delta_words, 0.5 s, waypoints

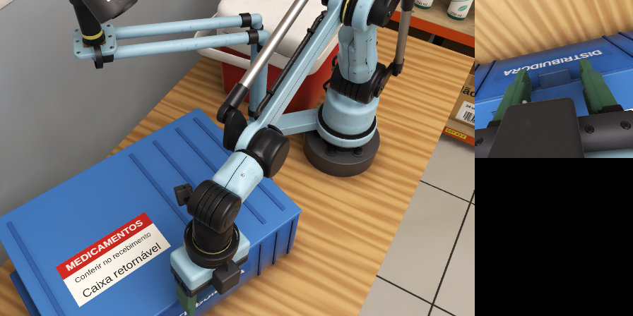R -44 692 280, -8 99 -7, -78 -11 -61, 62. Camera 838, 0 80 60, 100 0 0

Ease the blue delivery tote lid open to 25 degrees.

R left 1 down 17 near 1 tipaway 0 close 32
